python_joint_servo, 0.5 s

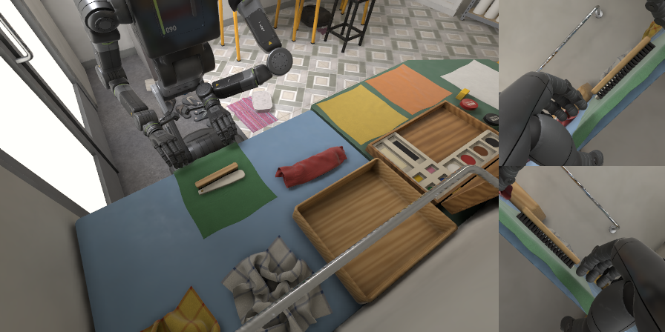R joints -28 11 -3 120 -9 -2 7, 385 -208 -3, 76 0 -65, 63 21 75, 53, tips 15 13 124, 21 80 126, 4 81 125, -13 81 122, -27 83 109. L joints 53 13 -117 107 -43 -103 97, 384 -31 3, 76 0 -64, -63 21 -75, 53, tips 15 -13 124, 21 -81 125, 4 -81 125, -13 -81 121, -28 -83 109. Torso joints 266. Base. Camera 926 -244 663, -50 28 -82, 52 85 -2
right.servo_j([-0.494, 0.189, -0.050, 2.102, -0.152, -0.029, 0.128])
right.gripper.move(0.053)
right.move_thumb(0.015, 0.013, 0.124)
right.move_index(0.021, 0.080, 0.126)
right.move_middle(0.004, 0.081, 0.125)
right.move_ring(-0.013, 0.081, 0.122)
right.move_little(-0.027, 0.083, 0.109)
left.servo_j([0.920, 0.223, -2.037, 1.875, -0.754, -1.801, 1.693])
left.gripper.move(0.053)
left.move_thumb(0.015, -0.013, 0.124)
left.move_index(0.021, -0.081, 0.125)
left.move_middle(0.004, -0.081, 0.125)
left.move_ring(-0.013, -0.081, 0.121)
left.move_little(-0.028, -0.083, 0.109)
torso.move(0.266)
base.move(0.000, 0.000, 0.000)

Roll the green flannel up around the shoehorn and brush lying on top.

right.servo_j([-0.392, 0.189, -0.068, 2.036, -0.149, -0.055, 0.128])
right.move_middle(0.004, 0.080, 0.125)
right.move_ring(-0.012, 0.081, 0.122)
left.servo_j([0.915, 0.233, -1.978, 1.799, -0.746, -1.701, 1.709])
left.move_middle(0.004, -0.080, 0.125)
